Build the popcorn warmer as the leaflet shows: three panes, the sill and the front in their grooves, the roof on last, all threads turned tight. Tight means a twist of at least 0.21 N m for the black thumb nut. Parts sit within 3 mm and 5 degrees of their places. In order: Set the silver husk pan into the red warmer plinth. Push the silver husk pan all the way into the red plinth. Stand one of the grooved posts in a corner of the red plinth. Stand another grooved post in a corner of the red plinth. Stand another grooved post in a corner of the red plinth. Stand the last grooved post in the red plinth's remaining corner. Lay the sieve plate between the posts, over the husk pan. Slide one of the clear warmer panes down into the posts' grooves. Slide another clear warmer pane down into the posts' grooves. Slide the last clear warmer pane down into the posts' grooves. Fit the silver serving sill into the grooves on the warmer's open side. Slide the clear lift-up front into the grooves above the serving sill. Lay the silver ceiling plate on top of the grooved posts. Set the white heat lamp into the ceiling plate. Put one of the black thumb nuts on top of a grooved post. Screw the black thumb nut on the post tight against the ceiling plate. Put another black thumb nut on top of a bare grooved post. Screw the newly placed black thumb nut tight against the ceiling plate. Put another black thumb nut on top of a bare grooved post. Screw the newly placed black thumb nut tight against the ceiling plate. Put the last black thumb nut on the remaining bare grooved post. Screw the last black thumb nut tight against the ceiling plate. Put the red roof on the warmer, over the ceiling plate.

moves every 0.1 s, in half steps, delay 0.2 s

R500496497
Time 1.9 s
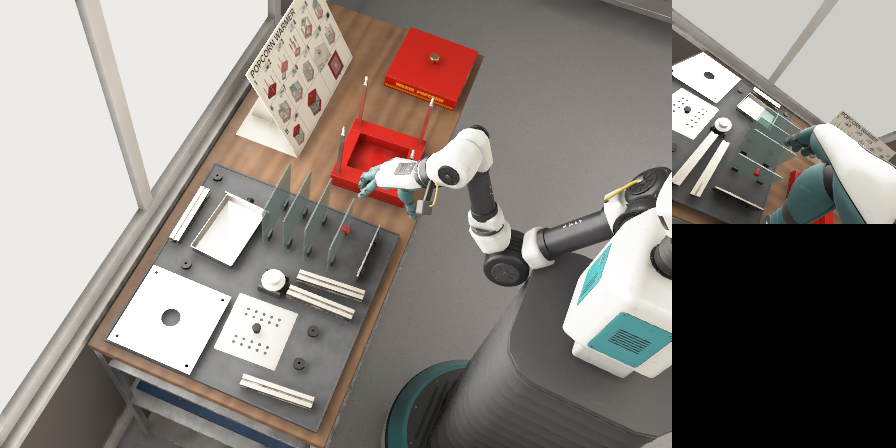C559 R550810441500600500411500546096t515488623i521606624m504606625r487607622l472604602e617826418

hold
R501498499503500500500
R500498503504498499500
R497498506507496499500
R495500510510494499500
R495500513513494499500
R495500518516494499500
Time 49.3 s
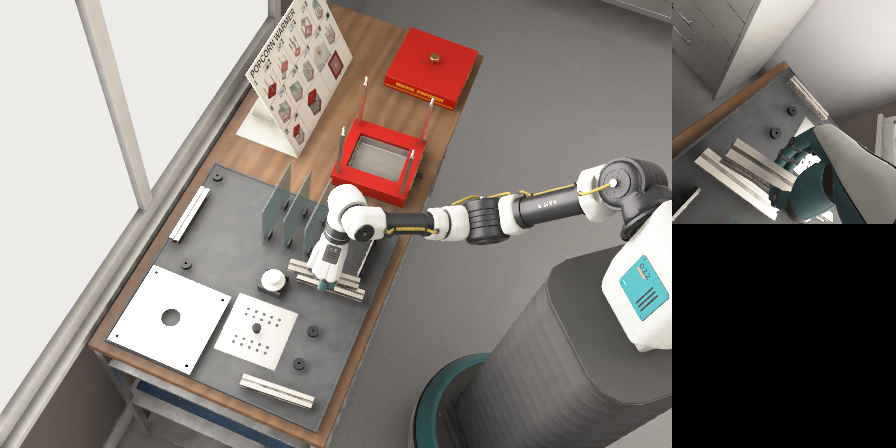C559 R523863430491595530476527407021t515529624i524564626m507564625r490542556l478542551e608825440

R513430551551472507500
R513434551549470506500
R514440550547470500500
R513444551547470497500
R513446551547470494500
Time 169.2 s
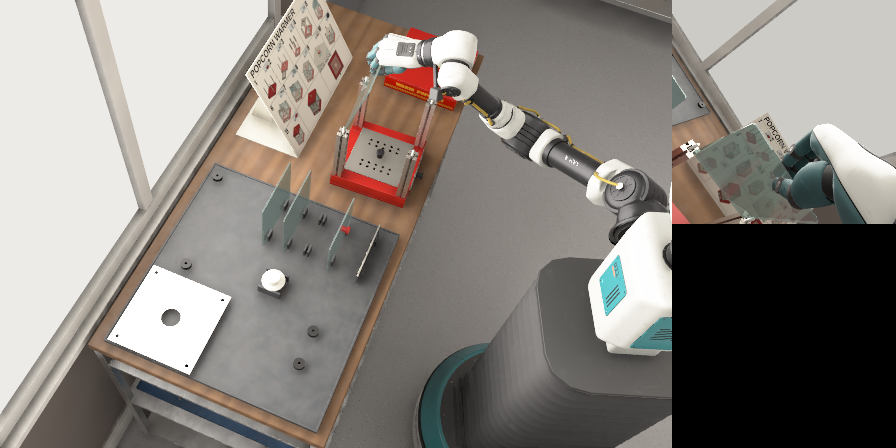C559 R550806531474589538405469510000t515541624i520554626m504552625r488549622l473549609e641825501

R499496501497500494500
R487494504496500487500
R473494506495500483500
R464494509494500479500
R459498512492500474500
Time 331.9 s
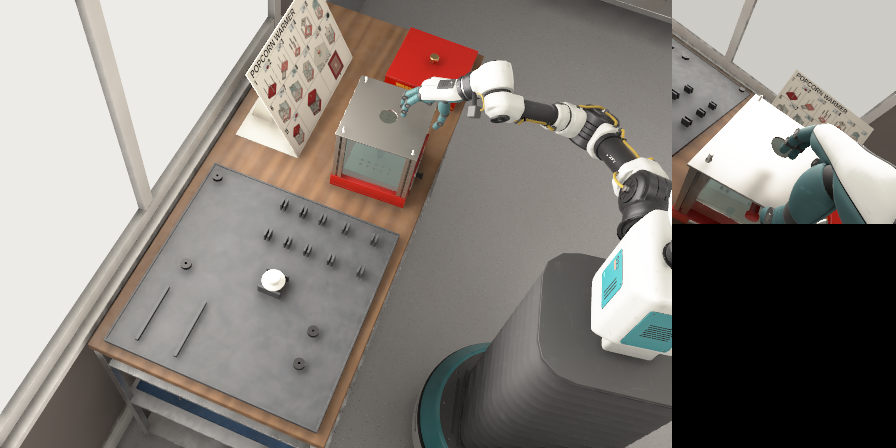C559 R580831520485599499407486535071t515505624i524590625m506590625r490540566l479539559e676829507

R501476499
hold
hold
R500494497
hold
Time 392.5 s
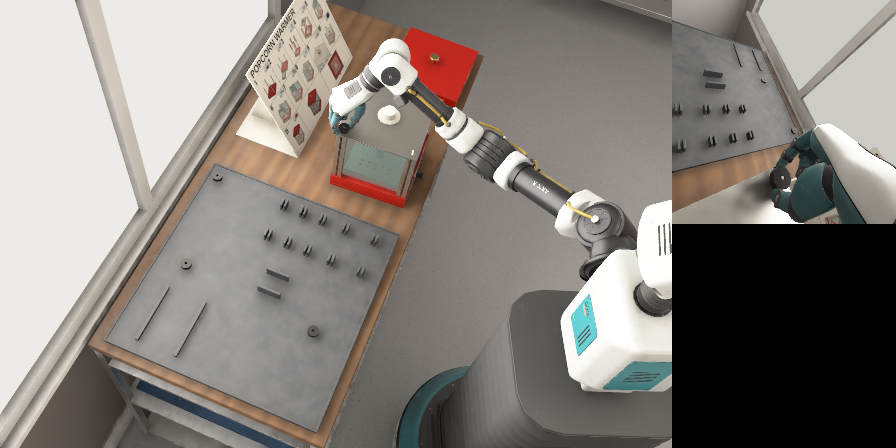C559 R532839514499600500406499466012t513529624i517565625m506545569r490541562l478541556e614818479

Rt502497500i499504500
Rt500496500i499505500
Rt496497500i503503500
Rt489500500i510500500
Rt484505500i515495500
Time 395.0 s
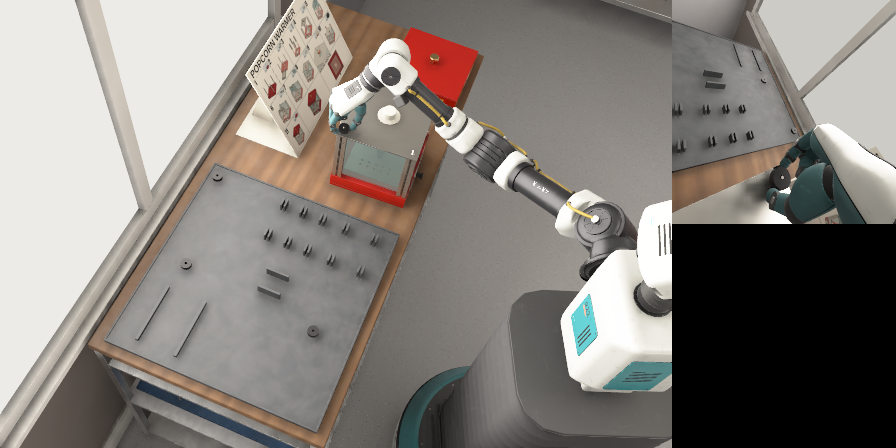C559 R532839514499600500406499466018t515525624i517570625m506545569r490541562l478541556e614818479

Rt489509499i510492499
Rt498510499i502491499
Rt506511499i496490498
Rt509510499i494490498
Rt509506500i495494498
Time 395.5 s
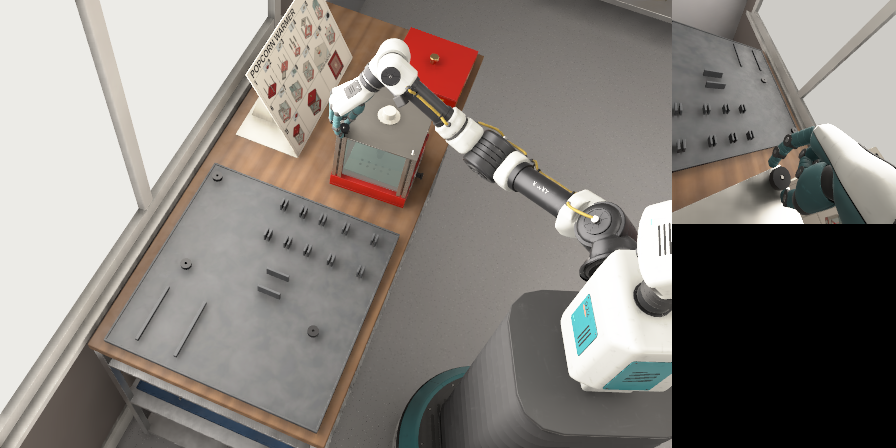C559 R532839514499600500406499466002t500535624i530559625m506545569r490541562l478541556e614818479

Ri495494498
Rt509505499i494495498
Rt511505498i494495497
Rt512505498i493495497
Rt512506497i493494497
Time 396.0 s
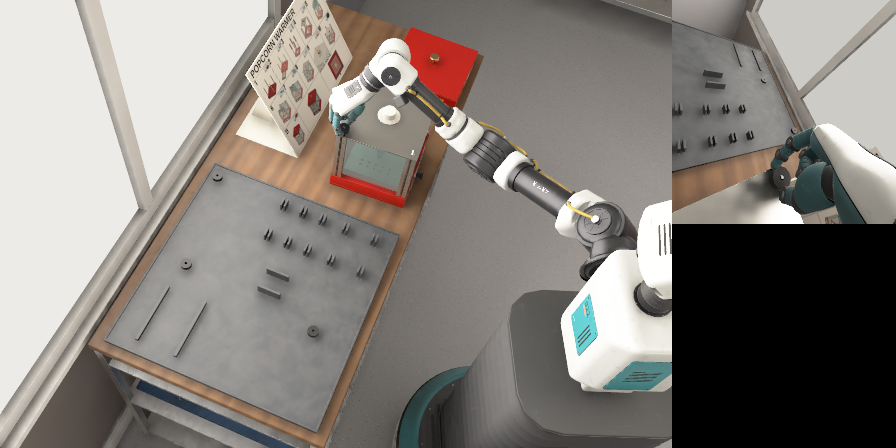C559 R532839514499600500406499466005t503533624i526562625m506545569r490541562l478541556e614818479

Rt512508498i493493498
Rt511509497
Ri497491498
Rt505499500i498501500
Rt502496500i498504500
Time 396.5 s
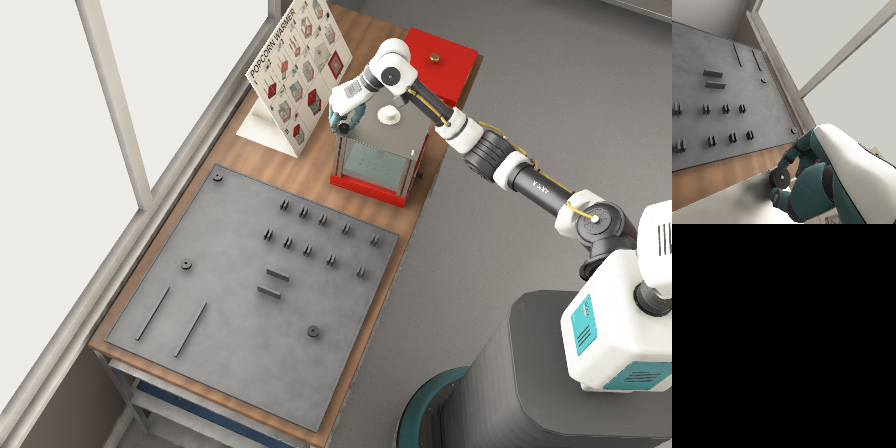C559 R532839514499600500406499466012t515529624i516566625m506545569r490541562l478541556e614818479

Rt501496500
Rt495497500i505503500
Rt488501500i512499500
Rt484506500i516495500
Rt485508500i513492500
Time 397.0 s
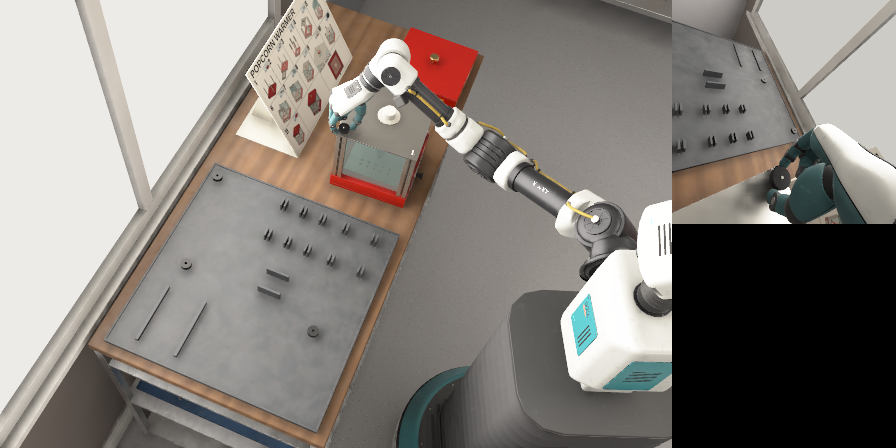C559 R532839514499600500406499466018t512525624i520570625m506545569r490541562l478541556e614818479

Rt494509499i505492499
Rt503510499i498490498
Rt509511499i494489497
Rt509507500i494492498
Ri495494498
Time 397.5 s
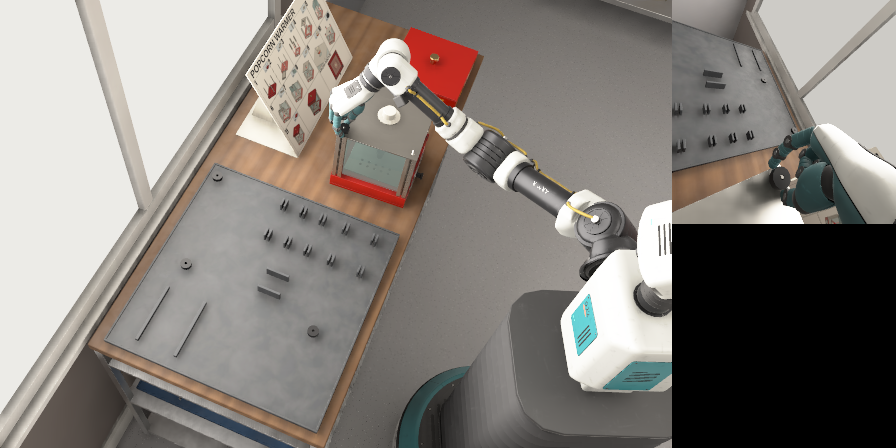C559 R532839514499600500406499466002t501535624i530559625m506545569r490541562l478541556e614818479

Rt509506499i494494498
Rt510505498i494494497
Rt512505498i493495497
Rt513506498i493494497
R503496497t512508497i493493497
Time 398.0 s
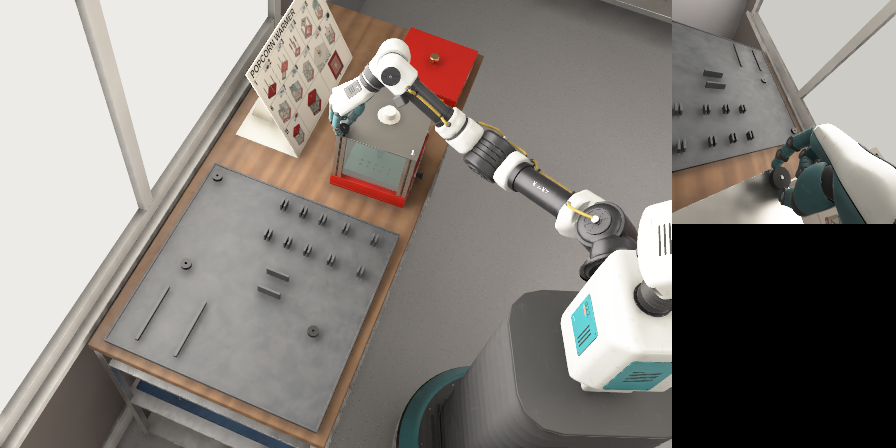C559 R532839514499600500406499466007t504532624i525563625m506545569r490541562l478541556e614818479

Rt512509497i494492497
Ri496491498
Rt506501500i497500500
Rt504498500i499503500
Rt502496500i499504500
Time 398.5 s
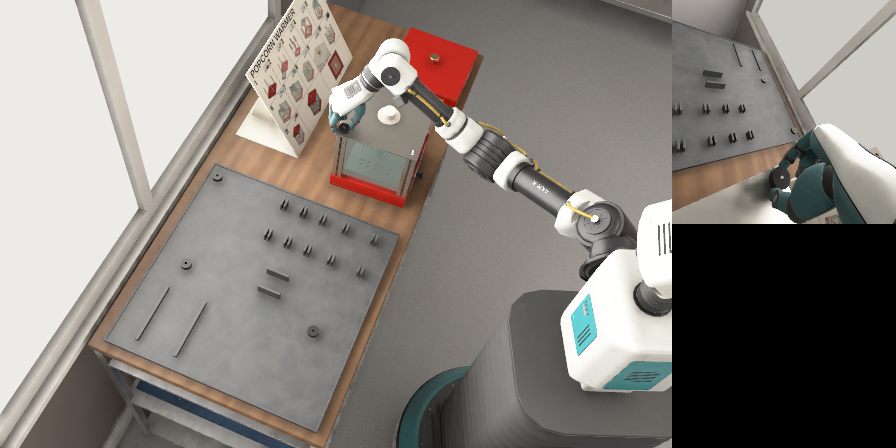C559 R532839514499600500406499466013t515528624i515567625m506545569r490541562l478541556e614818479

Rt498497500i502503500
Rt491500500i509500500
Rt485504500i515496500
Rt484508500i515492500
Rt491509499i509492499
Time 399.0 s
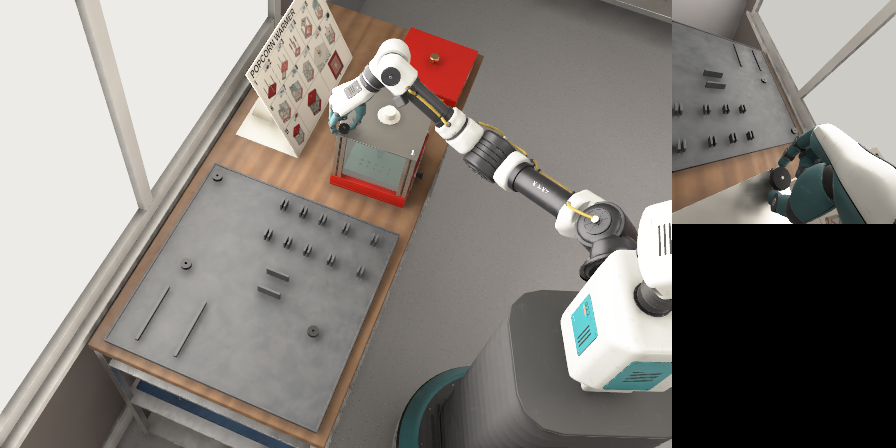C559 R532839514499600500406499466016t508526624i523569625m506545569r490541562l478541556e614818479

Rt499510500i500491499
Rt507510499i495490498
Rt508510499i494490498
Rt509506499i495494498
Rt509505499
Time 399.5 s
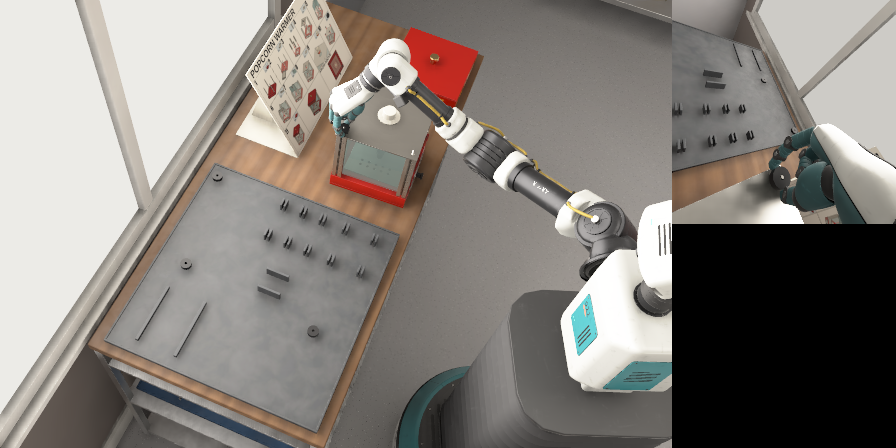C559 R532839514499600500406499466001t501535624i530559625m506545569r490541562l478541556e614818479

Rt510505499i494495498
Rt511505498i494495497
Rt511506498i493495497
Rt512507497i493494497
Rt511509497i493493497
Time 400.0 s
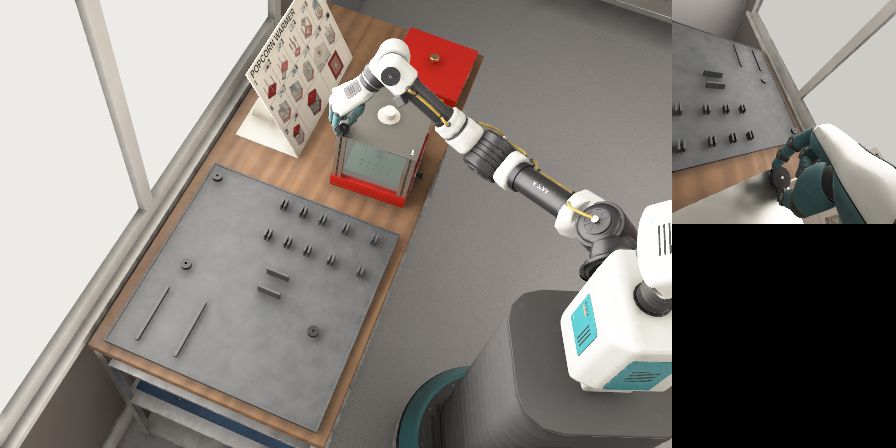C559 R532839514499600500406499466008t506531624i524563625m506545569r490541562l478541556e614818479

Rt510510497
Rt508510497
Rt504498500i498502500
Rt502495500i498505500
Rt500496500i500505500
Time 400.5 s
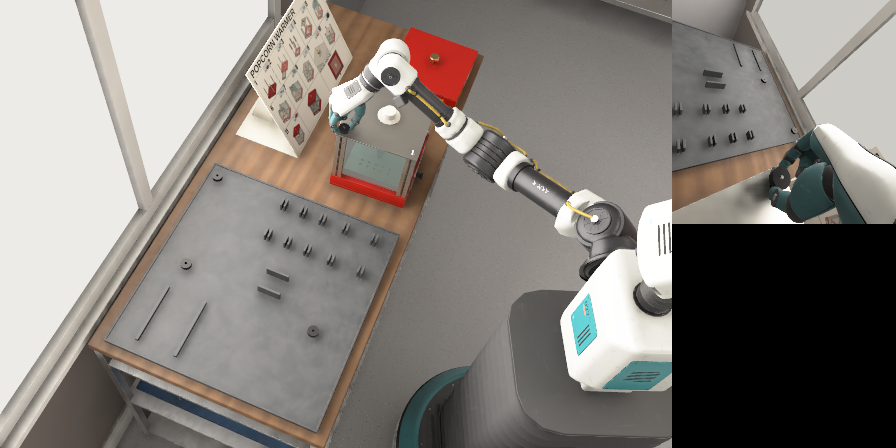C559 R532839514499600500406499466012t516529624i516566625m506545569r490541562l478541556e614818479

Rt494498500i506503500
Rt487502500i513498500
Rt484507500i516493500
Rt488509500i512492500
Rt496509500i504492500
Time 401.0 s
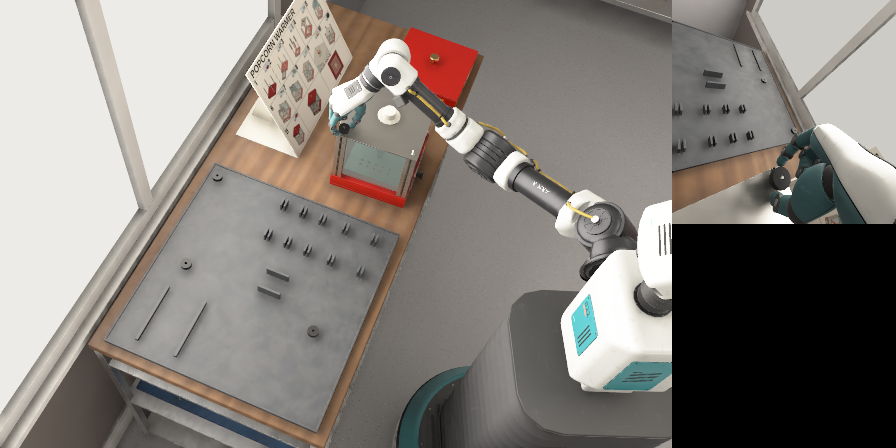C559 R532839514499600500406499466014t505527624i527567625m506545569r490541562l478541556e614818479

Rt504510499i497491498
Rt508510499i493489498
Rt509506499i495493498
Ri495494498
Rt509505499i495495498
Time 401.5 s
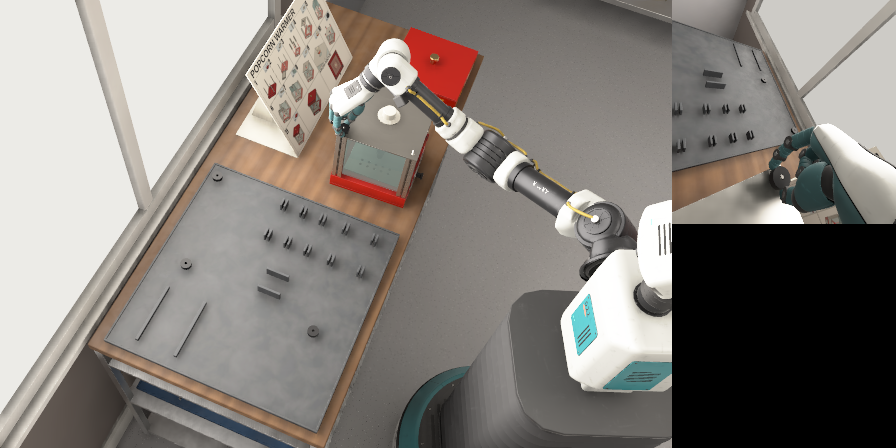C559 R532839514499600500406499466002t501535624i529559625m506545569r490541562l478541556e614818479

Rt510505499i494495498
Rt511506498i493495497
Rt512507497i493495497
Rt512508497i493494497
Rt511509497i494492497
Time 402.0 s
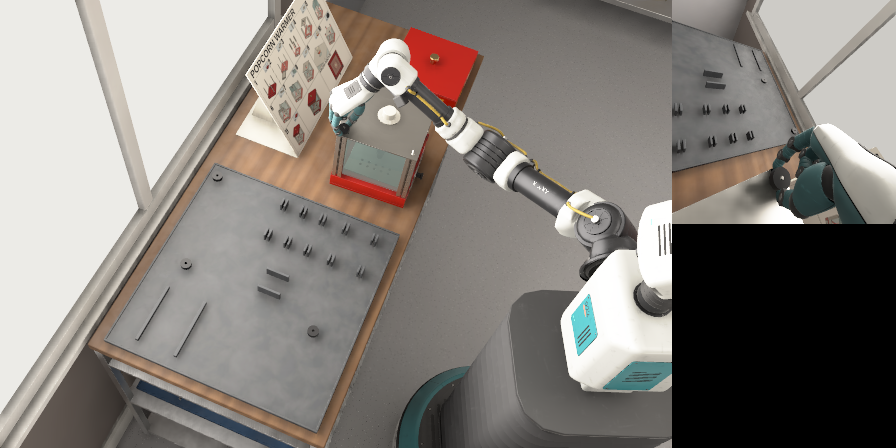C559 R532839514499600500406499466009t507530624i522563625m506545569r490541562l478541556e614818479

Rt510510497
Rt505500500i497501500
Rt503497500i499504501
Rt501496500i499505500
Rt496497500i503503500
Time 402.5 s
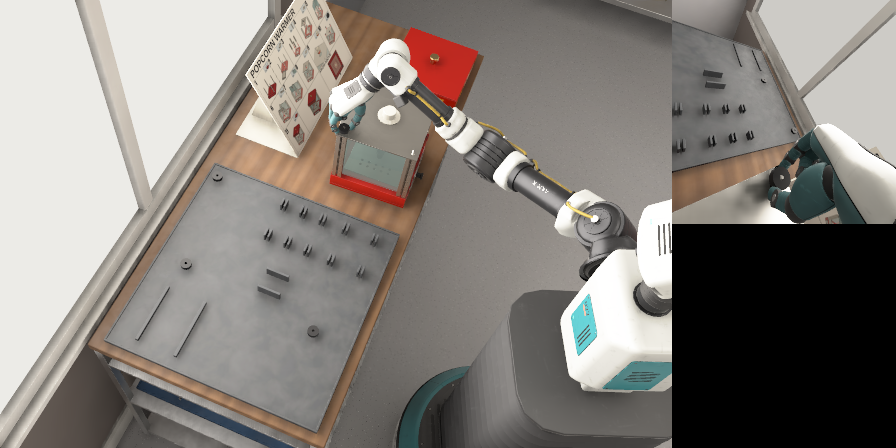C559 R532839514499600500406499466014t516527624i515567625m507545569r490541562l478541556e614818479

Rt489500500i510500500
Rt484505500i516495500
Rt485508500i515492500
Rt492509499i507492499
Rt502510499i499491498
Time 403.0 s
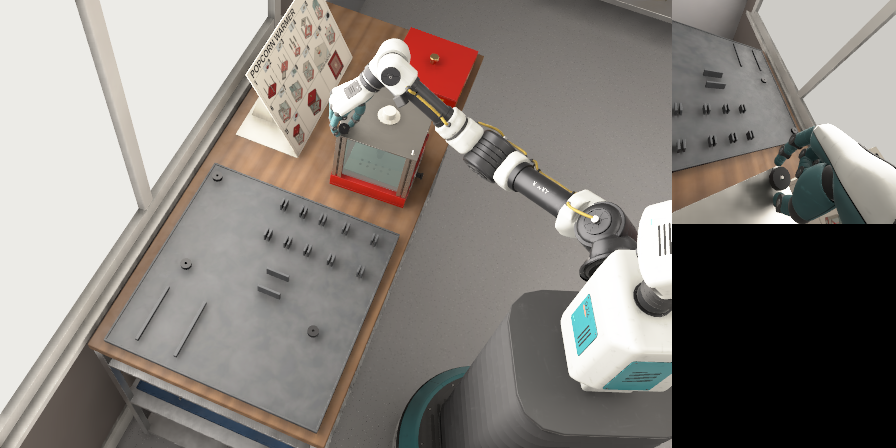C559 R532839514499600500406499466012t501528624i530566625m506545569r490541562l478541556e614818479

Rt508511499i494490498
Rt509507500
Rt509506500i495494499
Rt509506499i495494498
Rt510506498i494494497
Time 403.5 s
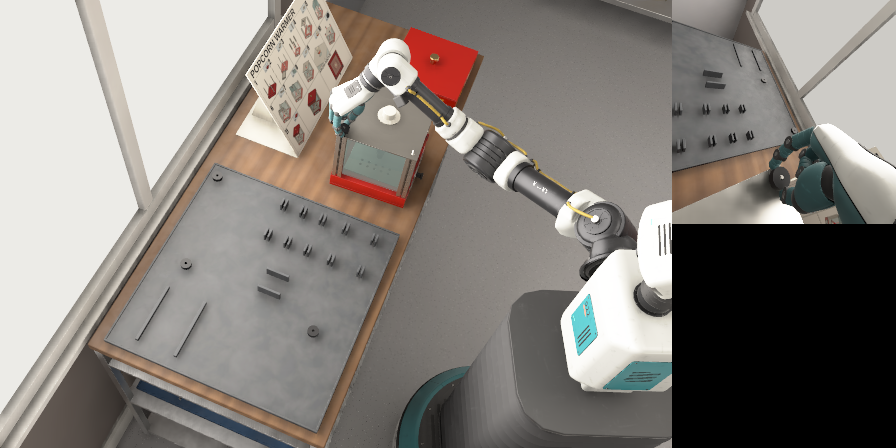C559 R532839514499600500406499466003t502534624i529560625m506545569r490541562l478541556e614818479

Rt511506498i493495497
Rt512506498i493494497
Rt513507498i493494498
Rt512509497i494492497
Rt511510497i495491497
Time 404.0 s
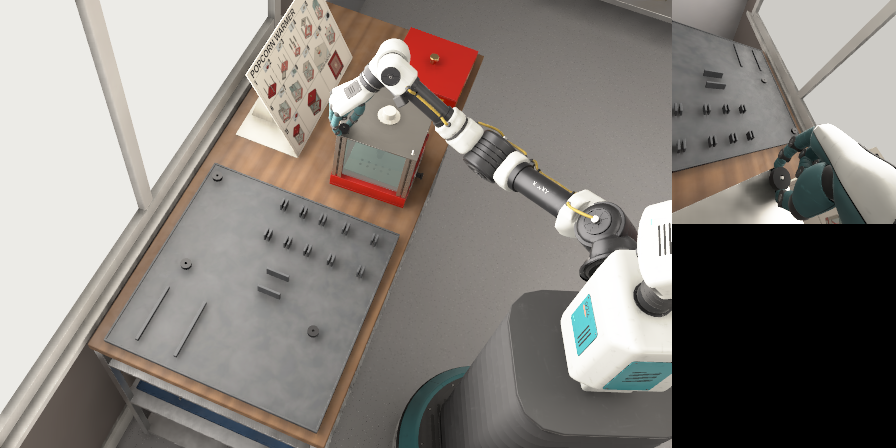C559 R532839514499600500406499466010t508529624i521564625m506545569r490541562l478541556e614818479

Rt506501500i496501500
Rt504498500i498503500
Rt502496500i499505500
Rt499497500i501503500
Rt492499500i508501500
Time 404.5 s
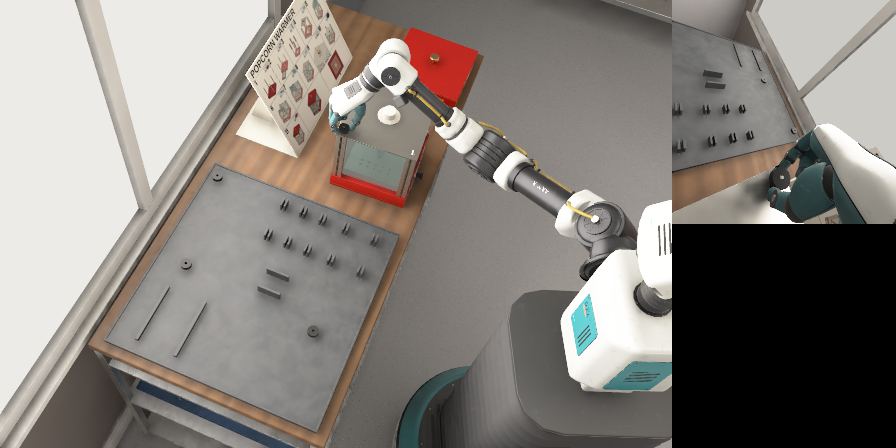C559 R532839514499600500406499466015t517526624i515568625m506545569r490541562l478541556e614818479

Rt486503500i514497500
Rt483507500i515493500
Rt489509499i510492499
Rt498510499i502491499
Rt506511499i496490498
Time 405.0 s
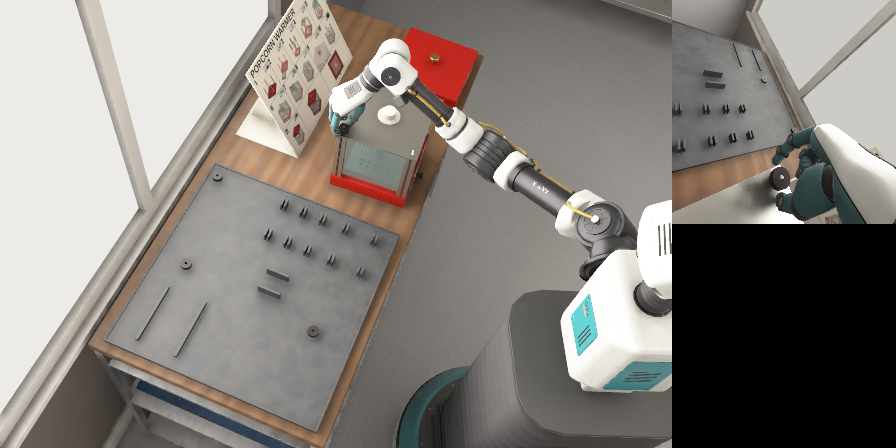C559 R532839514499600500406499466009t499530624i531564625m506545569r490541562l478541556e614818479

Rt508510499i493490498
Rt509506500i495493499
hold
R503498497i496494497
Rt509506499
Ri495494497
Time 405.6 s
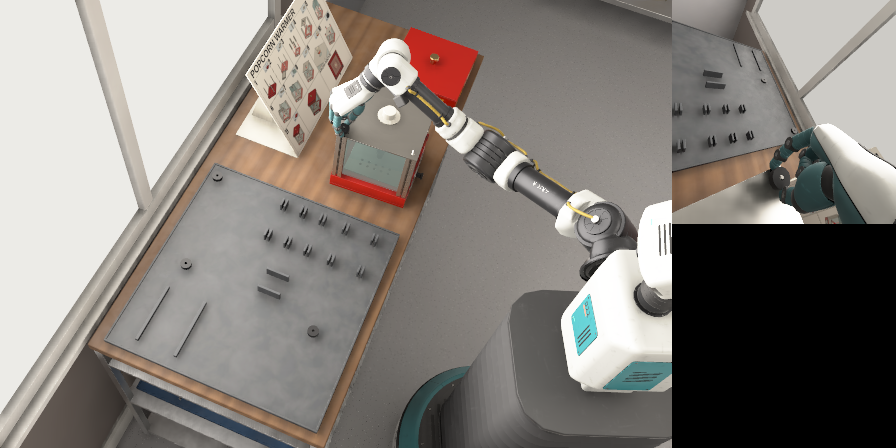C559 R532839514499600500406499466003t502534624i529560626m506545569r490541562l478541556e614818479

Rt510506499
Ri496494498
Rt509507498i496493497
hold
Rt502499500i500502500
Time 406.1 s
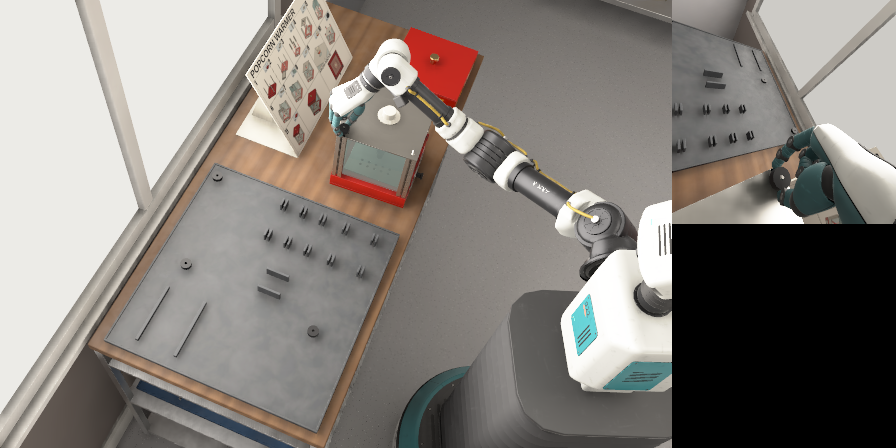C559 R532839514499600500406499466007t504532624i526562625m506545569r490541562l478541556e614818479

Rt499497500i502504500
Rt499497500i503504500
Rt497499500i503501500
Rt495501500i504498500
Rt494504500i505496500
